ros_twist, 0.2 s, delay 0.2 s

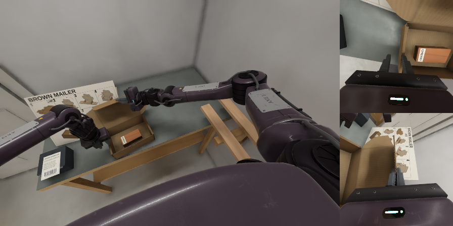R 622 69 234, 50 80 -33, 46 8 89, 2. L 482 207 90, 7 0 -100, 16 -99 1, 32. Base. Head -20 54. Camera 122 -24 736, 55 -20 -81, -34 -94 0

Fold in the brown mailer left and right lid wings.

right_twist: {linear: {x: -0.087, y: -0.017, z: 0.095}, angular: {x: -0.17, y: 0.93, z: 0.04}}
right_gripper: {position: 0.042}
left_twist: {linear: {x: -0.001, y: -0.002, z: 0.000}, angular: {x: 0.00, y: 0.00, z: 0.00}}
left_gripper: {position: 0.032}
cmd_vel: {linear: {x: 0.000, y: 0.000}, angular: {z: 0.00}}
head: {pan: 0.00, tilt: 0.00}
